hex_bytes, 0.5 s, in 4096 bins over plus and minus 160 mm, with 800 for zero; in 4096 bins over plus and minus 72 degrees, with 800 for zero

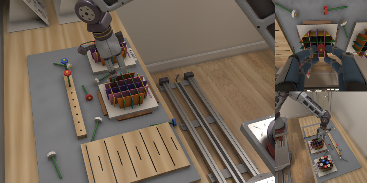R -65 637 761, 23 97 8, -31 0 95, 20, tips 18 -18 147, 18 18 146, -18 15 146, -18 -15 146. Base. Camera 777, 0 70 72, 100 0 0

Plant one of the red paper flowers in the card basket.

83F8008FC800800800DD3800800800800800800800800800800800800800800800
